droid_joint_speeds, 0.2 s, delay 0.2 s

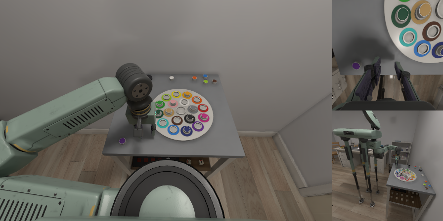R joints -91 94 73 146 73 96 124, 478 80 862, 0 -1 -100, -1 -100 1, 36. Torso joints 604. Base. Head 1 53. Camera 230 1 1325, 60 1 -80, 2 -100 0

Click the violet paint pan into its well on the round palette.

[-0.49, 0.06, 0.13, -0.18, 0.09, -0.07, 0.68, 0.70, 0.003, 0.000, 0.000, 0.00, 0.00, 0.00]
